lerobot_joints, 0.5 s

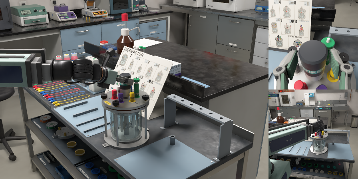R joints 33 87 13 13 58 -48 110, 661 -224 1053, 89 17 -42, 19 -98 1, 58. Torso joints 681. Base. Camera -18 -1214 1501, 55 75 -38, 80 -60 -2
{"j1.pos": 32.9, "j2.pos": 87.4, "j3.pos": 12.8, "j4.pos": 12.8, "j5.pos": 58.4, "j6.pos": -47.5, "j7.pos": 110.2, "grip.pos": 60, "t1.pos": 680.5, "forward.pos": 0.0, "left.pos": 0.0, "turn_left.pos": 0.0}

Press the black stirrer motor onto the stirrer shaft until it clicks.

{"j1.pos": 33.6, "j2.pos": 93.3, "j3.pos": 10.4, "j4.pos": 10.4, "j5.pos": 54.2, "j6.pos": -51.7, "j7.pos": 116.7, "grip.pos": 83, "t1.pos": 680.8, "forward.pos": 0.0, "left.pos": 0.0, "turn_left.pos": 0.0}
